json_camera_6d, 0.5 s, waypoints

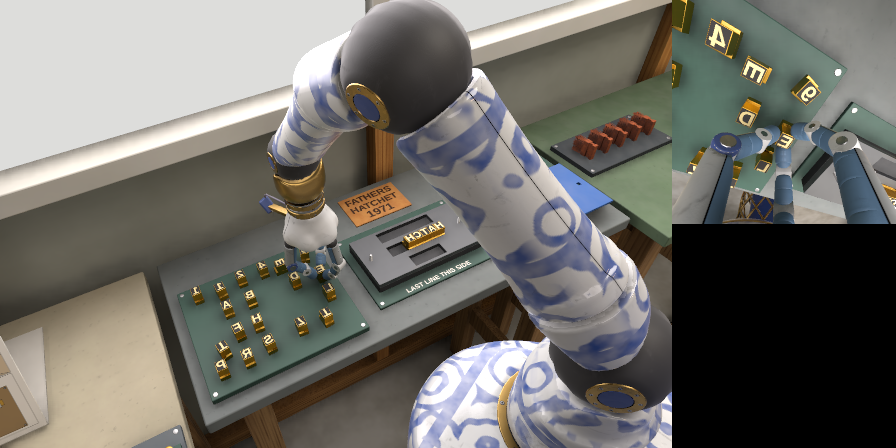R -28 78 842, 11 70 71, 90 -38 23, 15, tips 0 -13 146, 16 8 147, -14 7 147. Base. Camera 665, -6 -72 -69
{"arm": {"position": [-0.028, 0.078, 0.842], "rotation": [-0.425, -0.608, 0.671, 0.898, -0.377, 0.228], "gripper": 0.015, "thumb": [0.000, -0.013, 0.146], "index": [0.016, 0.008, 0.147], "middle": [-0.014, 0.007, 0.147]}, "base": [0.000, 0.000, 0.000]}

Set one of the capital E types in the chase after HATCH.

{"arm": {"position": [-0.014, 0.050, 0.822], "rotation": [-0.426, -0.620, 0.658, 0.898, -0.379, 0.224], "gripper": 0.000, "thumb": [0.000, -0.006, 0.143], "index": [0.002, 0.003, 0.141], "middle": [-0.001, 0.001, 0.140]}, "base": [0.000, 0.000, 0.000]}
